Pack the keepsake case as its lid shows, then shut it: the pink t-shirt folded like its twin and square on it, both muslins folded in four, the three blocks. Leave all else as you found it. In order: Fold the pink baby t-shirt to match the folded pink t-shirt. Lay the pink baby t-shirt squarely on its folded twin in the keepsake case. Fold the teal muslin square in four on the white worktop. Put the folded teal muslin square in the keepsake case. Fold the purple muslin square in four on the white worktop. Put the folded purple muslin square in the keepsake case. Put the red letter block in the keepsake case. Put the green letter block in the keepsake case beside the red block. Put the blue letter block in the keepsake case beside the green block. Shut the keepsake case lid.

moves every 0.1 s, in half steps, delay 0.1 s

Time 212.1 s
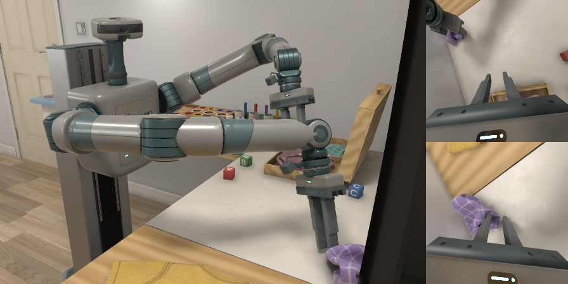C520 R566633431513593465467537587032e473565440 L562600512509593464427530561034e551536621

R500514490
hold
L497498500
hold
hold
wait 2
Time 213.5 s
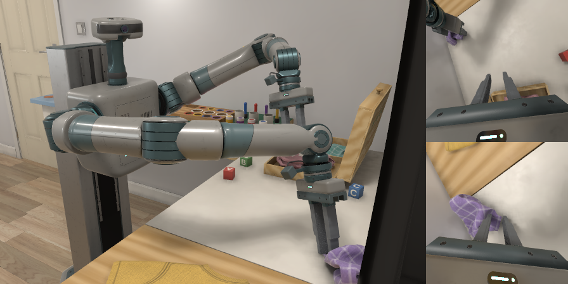C520 R566635430513593465467537587026e473566440 L562600512509593464427530561034e551536621

R499504494
R499504494500500500494
R500506493
R500504493498500499492
R502506491498500499492
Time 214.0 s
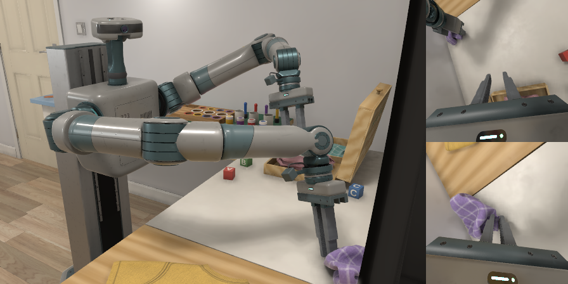C520 R566636429513593465467537587007e473567440 L562600512509593464427530561034e551536621

R500508493
hold
hold
R500506497
hold
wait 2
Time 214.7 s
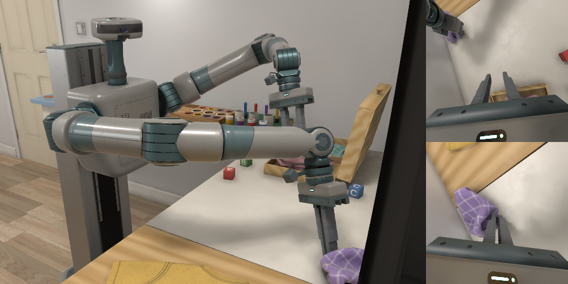C520 R567636429513593465467537587007e473567441 L562600512509593464427530561034e551536621

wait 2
R497496498500498500500
R497484498500494500500
R496472499500492500500
R493462502500492500495
R491458506500492500500
R491456506500492500500
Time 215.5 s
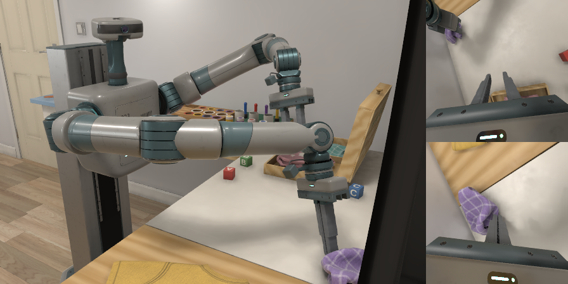C520 R566631429515593466463537585002e472564439 L562600512509593465427530561034e551536621

R491456506500492500500
R490456507500490500500e490472497
R488452509498488499500
R487450508498486499500
R484446511498484499500
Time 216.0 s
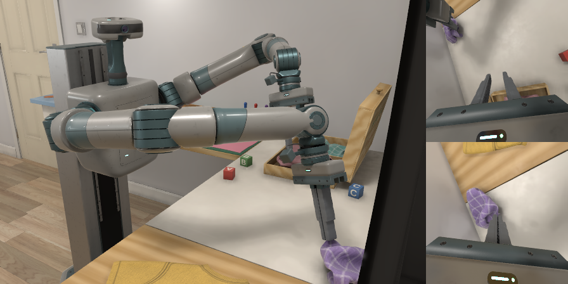C520 R564621430518592466456538581002e468557437 L562600512509593464427530561034e551536621

R483444512498484499500
R482442514498484499500
R481440516498484499500
R478438516498484499500 L497498500
R475434516498484499500
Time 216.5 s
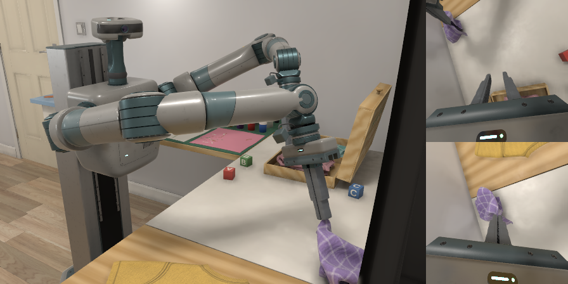C520 R561609433523592467447540575002e462550434 L562600512509593464427530561034e551536621

R474434518498484499500
R474434518498484499500
R474434521498484499500
R474434521497484498500
R472432521497482498500
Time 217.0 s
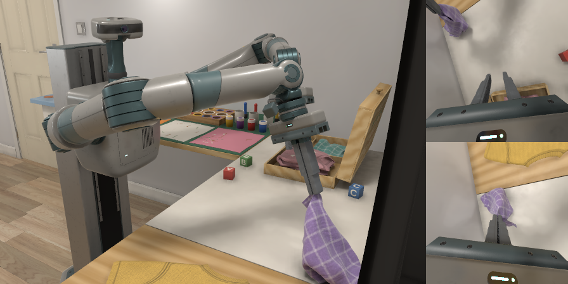C520 R556595437528591469439542567002e456543432 L562600512509593464427530561034e551536621

R469430522496482495500
R465428526496482495500
R461426528495484494500
R460424530495482494500
R459422532495482494500
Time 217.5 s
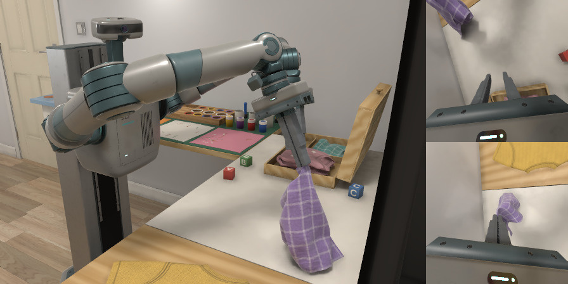C520 R549580443536588470433547557002e447535430 L562600512509593464427530561034e551536621

R459426532496482495500e462464497
R459428532496484495500
R460434530495484494500
R461438528495484494500
R464446528496488495500
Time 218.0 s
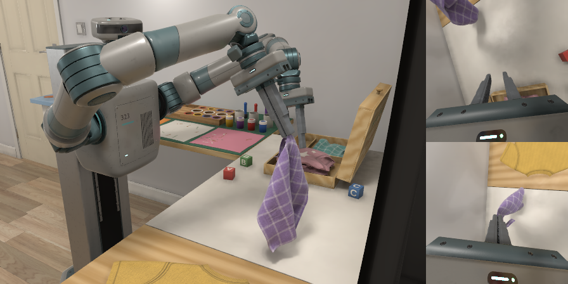C520 R540565449544585472429552547002e438528428 L562600512509593464427530561034e551536621

R465448526496494495500
R465456526
R466458525496500495500
R469462524
R472466521496500495500
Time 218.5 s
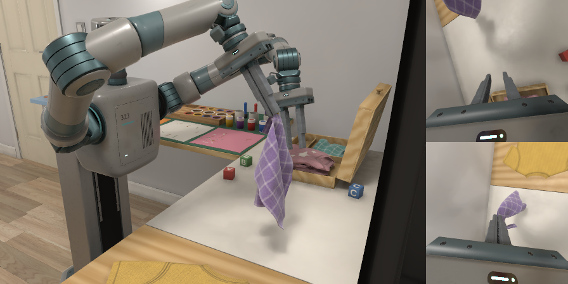C520 R533555455548583471429556544002e433523429 L562600512509593465427530561034e551536621

R478476516
hold
hold
hold
hold
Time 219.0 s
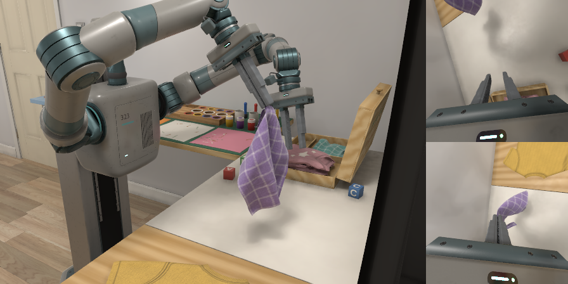C520 R531552457549582470430557543002e432522430 L562600512509593465427530561034e551536621

hold
R497498500
hold
hold
hold
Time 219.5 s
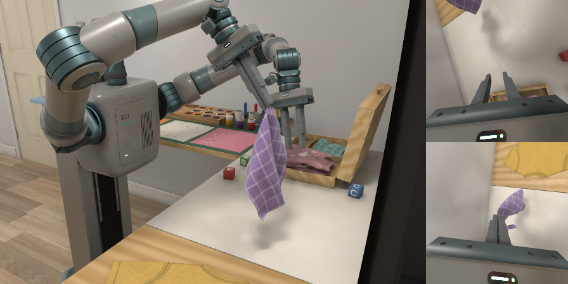C520 R531552457549582470430557543002e432522430 L562600512509593465427530561034e551536621

hold
R497498500
hold
hold
hold
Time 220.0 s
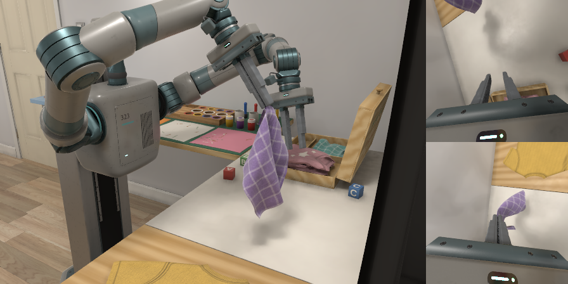C520 R531552457549582470430557543002e432522429 L562600512509593465427530561034e551536621

hold
hold
hold
hold
hold
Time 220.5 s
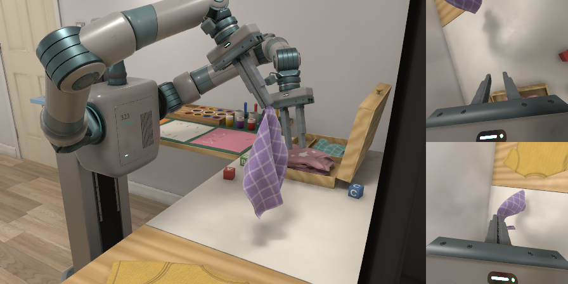C520 R531552457549582470430557543002e432522429 L562600512509593465427530561034e551536621

hold
hold
hold
hold
hold
